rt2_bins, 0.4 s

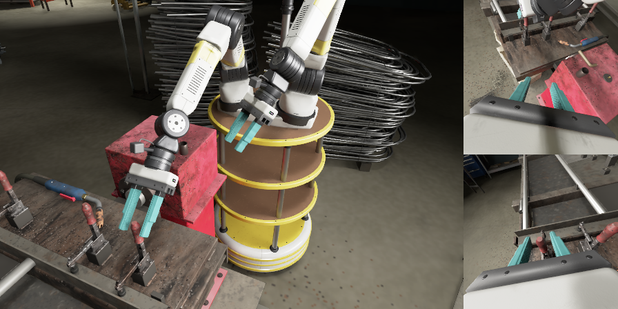R 895 -50 980, 77 3 -64, 3 -100 0, 46. L 555 55 1044, 51 -38 -77, -61 -80 0, 50. Camera 1239 343 1517, -75 -33 -57, -40 92 0

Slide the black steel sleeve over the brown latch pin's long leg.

0 84 112 154 127 132 127 171 127 123 127 128 128 127 140
